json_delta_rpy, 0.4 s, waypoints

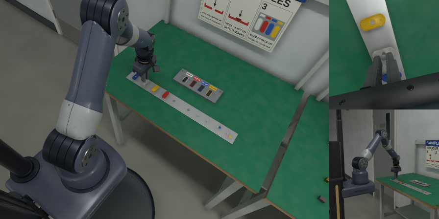R 537 117 41, 0 0 -100, -100 2 0, 11. Base. Camera -13 -318 849, 48 27 -84, 57 -82 7

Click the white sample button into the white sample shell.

{"arm": {"position": {"x": -0.1, "y": 0.1, "z": -13.9}, "grip": 0.08}, "base": {"forward": 0.1, "left": -0.1, "turn_left": 0.0}}
